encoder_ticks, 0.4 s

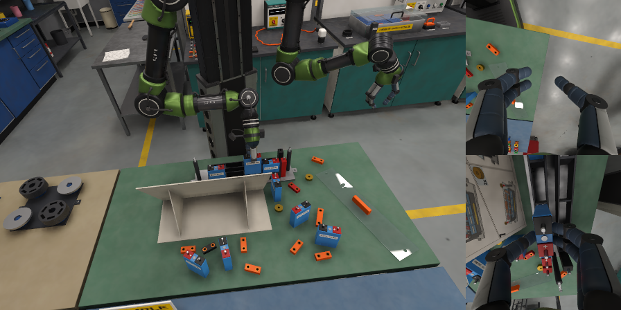R joints -63 -30 122 -39 -89 -95, 227 -76 141, -2 1 -100, -92 38 2, 20, tips 0 -17 144, 12 19 146, -12 19 146. L joints 34 -12 130 -23 -85 -147, 336 446 264, 0 0 -100, 30 95 0, 37, tips 0 27 145, 12 -27 147, -12 -27 147. Torso joints 813. Base. Camera 876 -440 859, -67 29 -69, 46 88 -7
1330,1712,3434,1610,1034,966,20,0,-17,144,12,19,146,-12,19,146,2437,1916,3524,1782,1079,379,37,0,27,145,12,-27,147,-12,-27,147,813,0,0,2048

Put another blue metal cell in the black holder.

1331,1713,3421,1610,1044,973,5,0,8,132,12,-5,136,-12,-3,137,2437,1916,3524,1782,1079,379,37,0,27,145,12,-27,147,-12,-26,147,813,0,0,2048
